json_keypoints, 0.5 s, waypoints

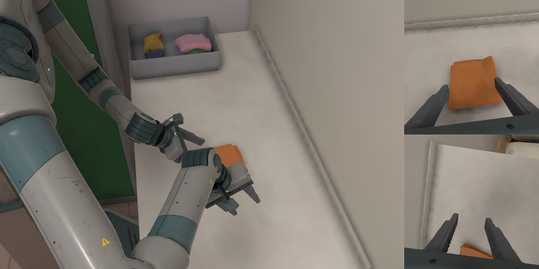R 520 -350 157, 46 6 -88, -89 3 -46, 58. L 496 -93 80, 72 0 -70, 0 -100 0, 100. Base. Camera 258 -855 1029, 20 65 -73, 95 -30 -1
{"right": {"points": [465.0, -357.5, 263.4, 555.1, -351.0, 175.3, 485.6, -348.6, 139.2]}, "left": {"points": [410.2, -92.9, 163.4, 496.2, -152.7, 79.6, 496.1, -32.7, 79.8]}, "base": [0.0, 0.0, 0.000]}

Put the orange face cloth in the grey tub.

{"right": {"points": [464.8, -357.5, 263.4, 555.0, -351.1, 175.3, 485.5, -348.7, 139.2]}, "left": {"points": [427.8, -94.7, 114.2, 517.7, -148.4, 34.5, 517.3, -40.4, 34.5]}, "base": [0.0, -0.1, 0.000]}
